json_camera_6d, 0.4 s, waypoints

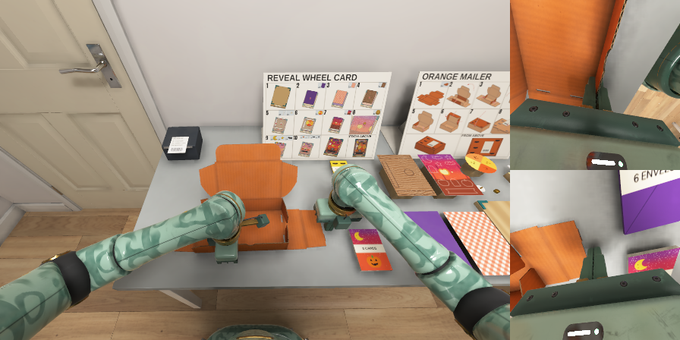R 216 164 609, 2 64 77, 100 -3 0, 0. L -64 216 565, 0 63 78, 4 78 -63, 2. Base. Head 0 51. Camera 592, 0 -63 -78
{"right": {"position": [0.216, 0.164, 0.609], "rotation": [-0.024, -0.769, 0.638, 0.999, -0.033, -0.001], "gripper": 0.000}, "left": {"position": [-0.064, 0.216, 0.565], "rotation": [0.999, -0.029, 0.020, 0.036, 0.779, -0.626], "gripper": 0.002}, "base": [0.000, 0.000, 0.000], "head": [0.001, 0.889]}

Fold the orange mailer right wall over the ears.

{"right": {"position": [0.214, 0.168, 0.615], "rotation": [-0.028, -0.775, 0.632, 0.999, -0.039, -0.003], "gripper": 0.005}, "left": {"position": [-0.064, 0.219, 0.568], "rotation": [0.999, -0.028, 0.021, 0.035, 0.774, -0.632], "gripper": 0.000}, "base": [0.000, 0.000, 0.000], "head": [0.001, 0.889]}
